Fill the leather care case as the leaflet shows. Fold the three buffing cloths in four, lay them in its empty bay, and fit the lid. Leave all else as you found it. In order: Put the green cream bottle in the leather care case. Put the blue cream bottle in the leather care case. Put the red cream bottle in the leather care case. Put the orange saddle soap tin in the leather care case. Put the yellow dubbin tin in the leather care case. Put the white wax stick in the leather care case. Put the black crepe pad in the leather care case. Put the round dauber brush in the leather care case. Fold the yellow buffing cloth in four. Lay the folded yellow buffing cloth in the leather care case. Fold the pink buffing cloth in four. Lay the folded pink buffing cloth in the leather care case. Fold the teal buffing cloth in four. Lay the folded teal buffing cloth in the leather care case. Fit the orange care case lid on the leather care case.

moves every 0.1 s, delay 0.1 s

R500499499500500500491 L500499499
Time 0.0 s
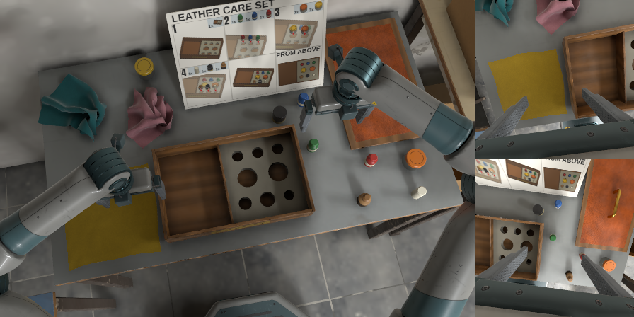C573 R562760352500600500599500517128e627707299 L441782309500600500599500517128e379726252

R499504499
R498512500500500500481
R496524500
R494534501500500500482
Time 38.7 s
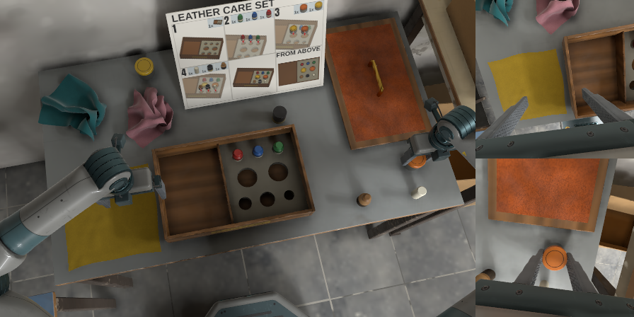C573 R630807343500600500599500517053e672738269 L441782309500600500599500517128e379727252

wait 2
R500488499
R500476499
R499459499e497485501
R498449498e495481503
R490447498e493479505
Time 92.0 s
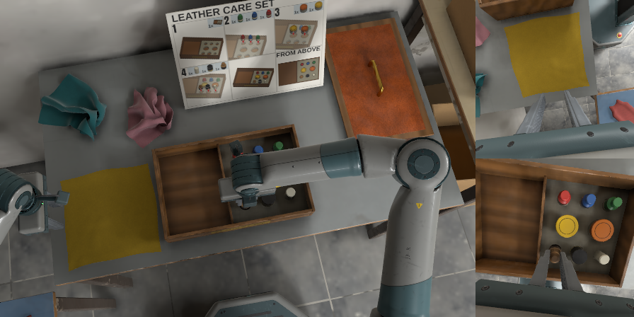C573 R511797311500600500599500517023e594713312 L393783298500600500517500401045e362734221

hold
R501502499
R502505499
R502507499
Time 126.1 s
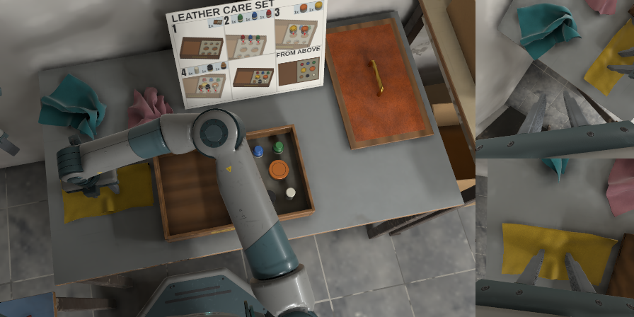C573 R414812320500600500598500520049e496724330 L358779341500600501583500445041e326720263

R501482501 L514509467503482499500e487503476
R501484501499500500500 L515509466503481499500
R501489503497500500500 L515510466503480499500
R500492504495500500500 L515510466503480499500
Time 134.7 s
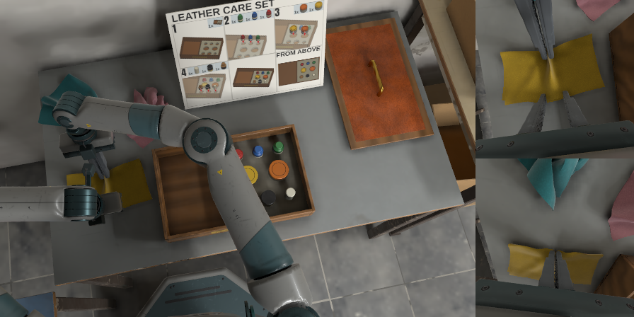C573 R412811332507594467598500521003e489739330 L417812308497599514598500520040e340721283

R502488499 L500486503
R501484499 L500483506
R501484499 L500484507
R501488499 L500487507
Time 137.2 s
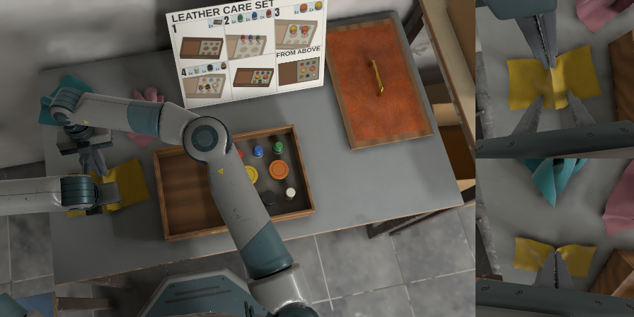C573 R412806332507594467598500521003e490736330 L416810313498599513598500520054e339721282

L501506499
hold
hold
hold
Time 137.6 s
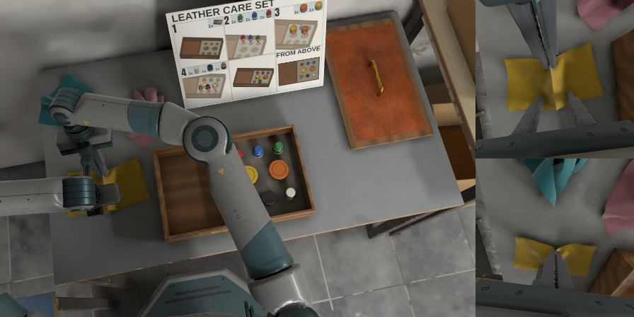C573 R412806332507594467598500521003e490736330 L416812313497599514598500520054e339721283

L501503499500500500493
hold
hold
hold
L501503499500500500494
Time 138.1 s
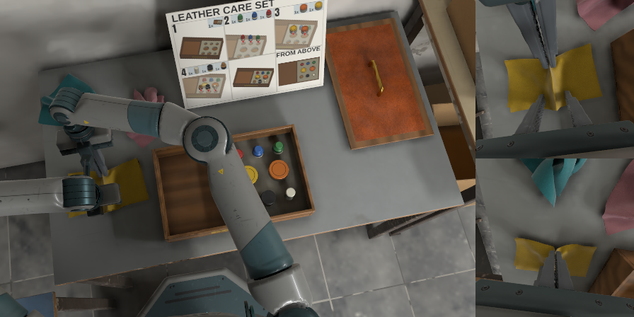C573 R412806332507594467598500521003e489736330 L416812313497599514598500520047e339721283

hold
hold
hold
L500503499500500500493
hold
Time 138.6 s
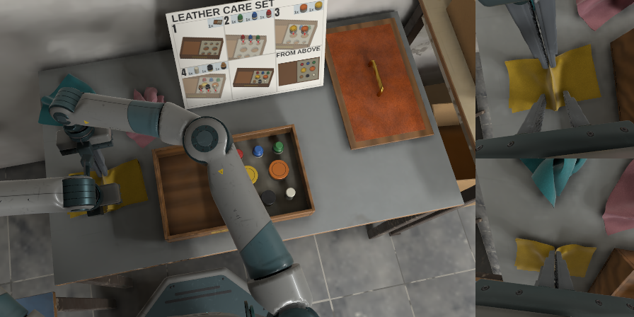C573 R412806332507594467598500521003e489736330 L416812313497599514598500520042e339721283

hold
hold
L500503499500499500494
hold
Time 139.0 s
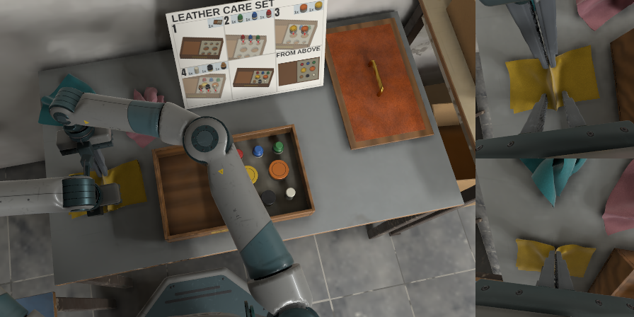C573 R412806332507594467598500521003e489736330 L416812313498599514598500520029e339721283

hold
hold
L501503499500500501494
hold
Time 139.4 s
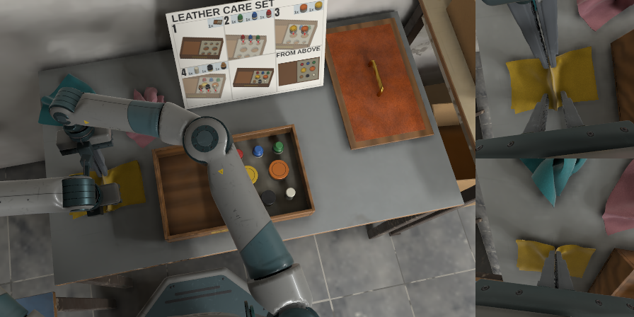C573 R412806332507594467598500521003e489736330 L416812313498599514598500520024e339721283

hold
L500503499500500500500
L500503499500500500492
hold
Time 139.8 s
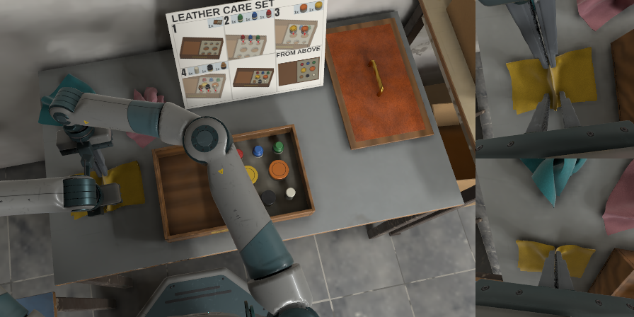C573 R412806332507594467598500521003e489736330 L416812313497599514598500520016e340721283

hold
hold
L501503499500500500492
L501503499500500500492
hold
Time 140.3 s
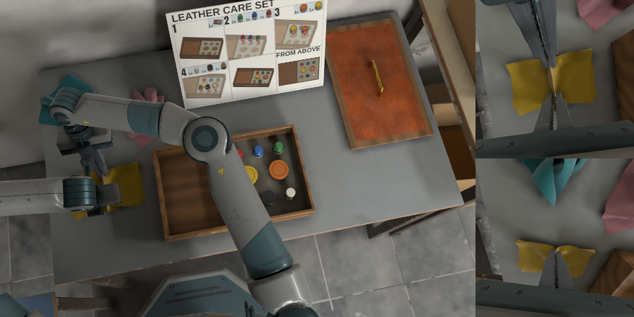C573 R412806332507594467598500521003e489736330 L416812313497599514598500520008e340721283

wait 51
R501492499 L501490499
R501483499 L501476499
R501470499 L501462500500500500495
R502460499e496478495 L501455499
R502455498e495476494 L501453499
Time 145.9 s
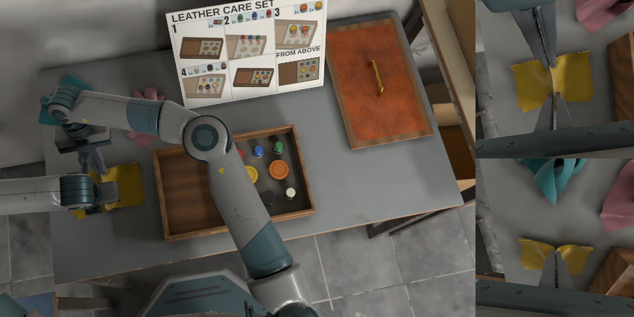C573 R412800332507594467598500521003e490732330 L416804313497599514598500520004e339716280

R501453498e494475492 L501453499
R501453499e494476491 L501453499
R501453499 L501453499
R501453499 L501453499
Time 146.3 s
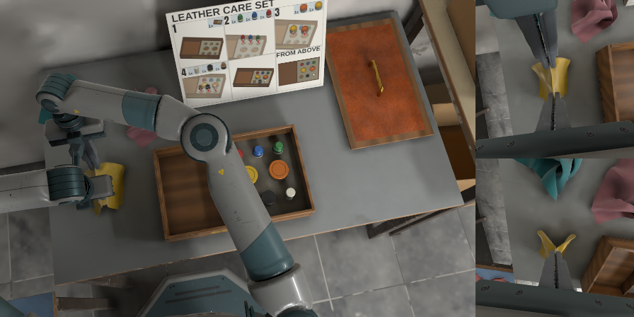C573 R412784332507594467598500521003e489723327 L416788313497599514598500520004e339707275

R502454499 L501453499e503477487
R502457499 L501456499
R502461498 L501461499
R501468498 L501469499
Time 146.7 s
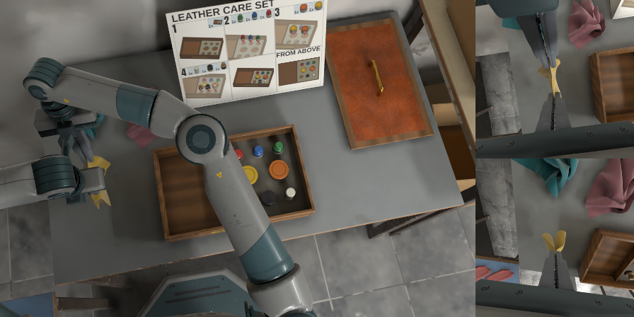C573 R412771332507594467598500521003e487717325 L416775313497599514598500520004e340701271

R501476499 L501476499
R501486499 L501485500
hold
hold
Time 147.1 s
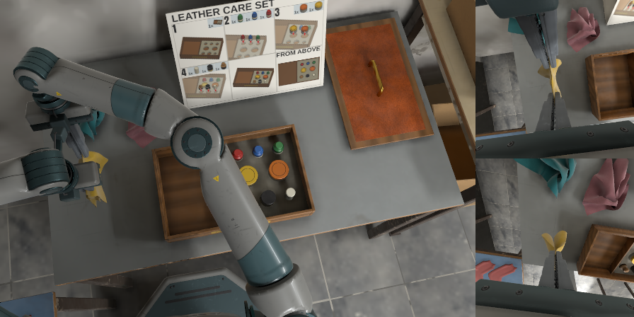C573 R412762332507594467598500521003e485713322 L416765313497599513598500520004e341698269

hold
hold
hold
hold
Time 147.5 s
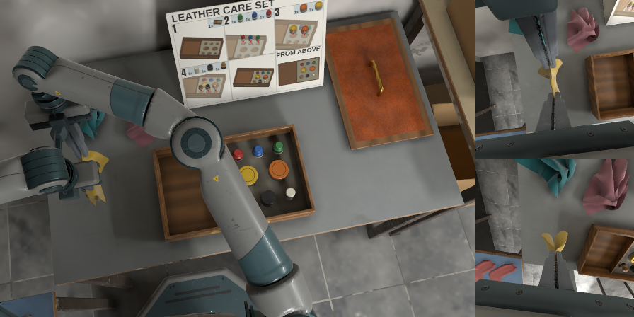C573 R412761332507594467598500521003e485713322 L416765313497599513598500520004e341697269

hold
hold
hold
hold
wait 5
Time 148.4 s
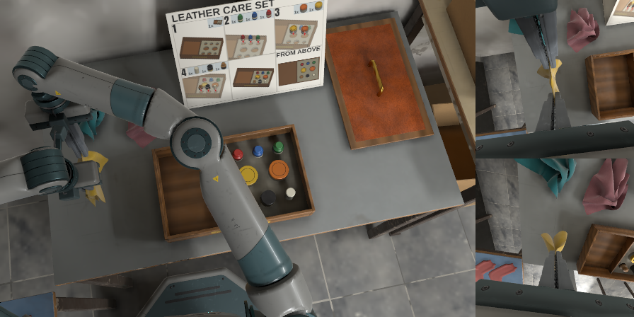C573 R412761332507594467598500521003e485713322 L416765313497599513598500520004e341697269

hold
R507503498 L506503498
R513508496 L512508496
R521514495 L521514494
R527519493 L527519493
